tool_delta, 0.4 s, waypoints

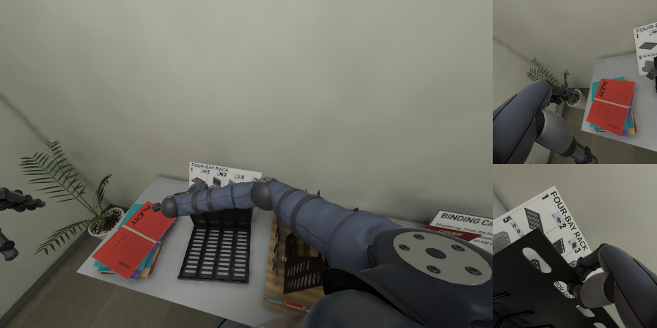R -187 623 441, 35 91 22, -2 -23 97, 0, tips 15 43 122, 24 54 125, 6 54 126, -10 43 56, -22 42 51. L -461 327 161, 0 100 0, 44 0 -90, 96, tips 15 12 123, 21 -106 124, 4 -106 125, -12 -107 122, -28 -104 102. Base. Head -26 43. Camera 1655, 0 68 73, 100 0 0

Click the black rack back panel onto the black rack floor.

R504496512501501500500t506538476i495479489m498477485r500500500l500500500 L500500500 B500500500
